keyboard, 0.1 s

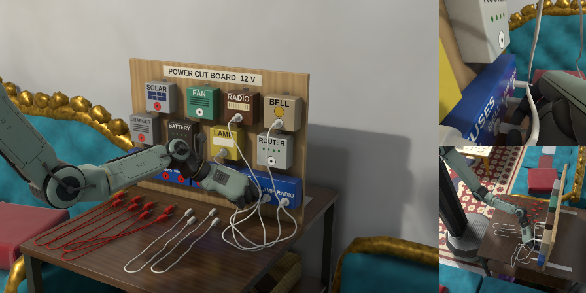R 68 618 1420, 37 77 52, 83 -2 -56, 0, tips 20 45 128, 24 69 132, 8 54 75, -13 52 67. Base. Camera 694, 0 31 95, 100 1 0

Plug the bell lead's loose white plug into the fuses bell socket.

> d2 w4 e1
